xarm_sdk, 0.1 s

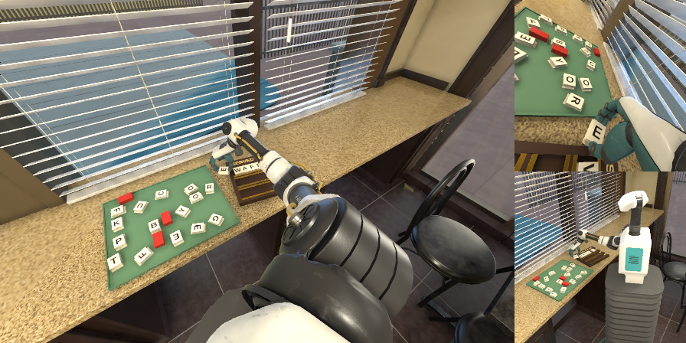R 496 -496 64, 0 0 -100, 84 54 0, 36, tips 15 22 124, 23 73 125, 6 73 125, -10 42 56, -22 42 51. Base. Head -56 46. Camera 32 -75 676, 39 -57 -72, -83 -56 0
arm.set_servo_cartesian([495.5, -496.0, 63.9, 179.8, -0.1, 122.6])
arm.set_gripper_position(318)
arm.move_thumb(15.2, 21.7, 124.4)
arm.move_index(23.2, 72.6, 125.4)
arm.move_middle(6.1, 72.7, 125.1)
arm.move_ring(-9.9, 42.0, 56.2)
arm.move_little(-21.9, 41.9, 51.1)
base.move(0.0, 0.0, 0.0)
head.move(-56.0, 45.9)

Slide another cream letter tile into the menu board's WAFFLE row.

arm.set_servo_cartesian([496.2, -494.7, 64.3, 179.8, -0.2, 122.7])
arm.set_gripper_position(187)
arm.move_thumb(16.5, 38.3, 120.8)
arm.move_index(22.5, 64.0, 124.1)
arm.move_middle(5.5, 64.2, 122.8)
arm.move_ring(-10.0, 41.8, 56.3)
arm.move_little(-21.4, 41.5, 51.1)
base.move(-17.5, 3.1, -3.7)
head.move(-55.9, 45.8)
